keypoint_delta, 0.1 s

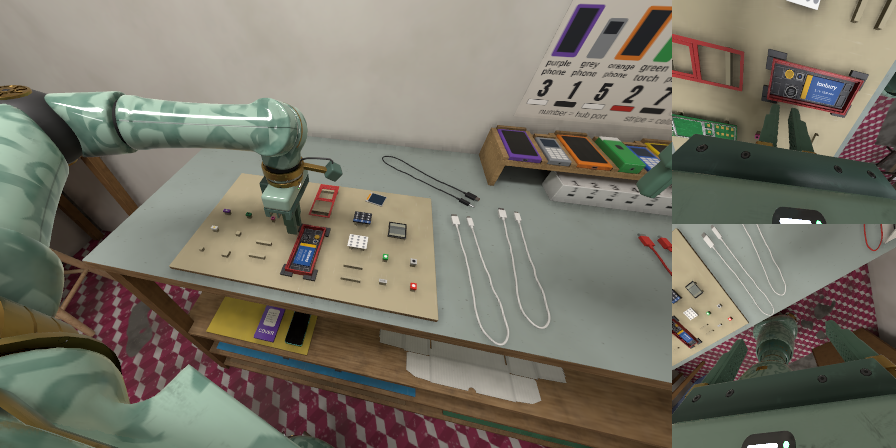R 341 141 156, 0 100 0, 88 0 -47, 110. L -88 390 363, 0 100 0, -21 0 -98, 14. Base. Head 28 47. Camera 438, 0 73 68, 100 0 0

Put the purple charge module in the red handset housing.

R500500500 L457497517501500505499500497 B500500500 E500500
